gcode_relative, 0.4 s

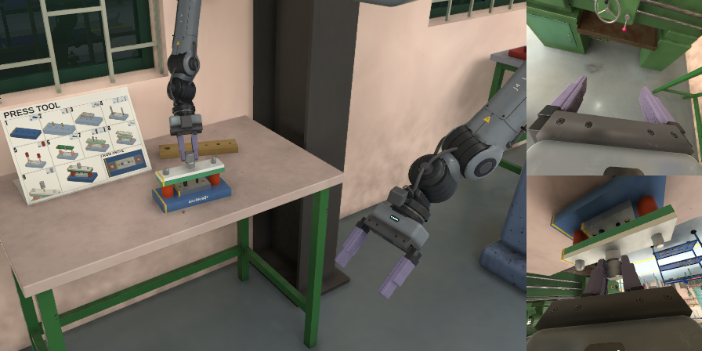R 294 -386 135, 33 52 -79, -84 54 0, 28. L 528 378 260, 73 -13 -67, -18 -98 0, 94. Base. Camera 1185 748 854, -64 -60 -48, -69 73 1

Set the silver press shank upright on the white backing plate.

T1 G91 G1 X0.0 Y0.0 Z0.0 A0.0 B0.0 C0.0 S44.8
